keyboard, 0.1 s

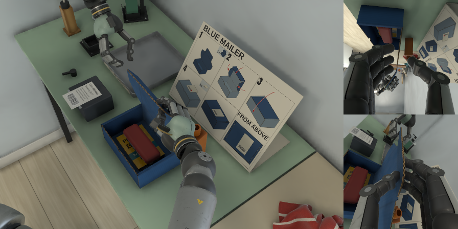R -24 774 621, -34 24 91, 58 -70 41, 0, tips 0 -9 144, 23 12 148, 0 7 147, -23 3 145. L -158 820 866, 40 71 -57, 82 0 57, 24, tips 0 22 145, 23 -20 146, 0 -20 147, -23 -20 146. Base. Camera 1041, 0 79 62, 100 0 0

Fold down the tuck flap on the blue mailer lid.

R> a2 f4 s1 i4 l5 L> x1
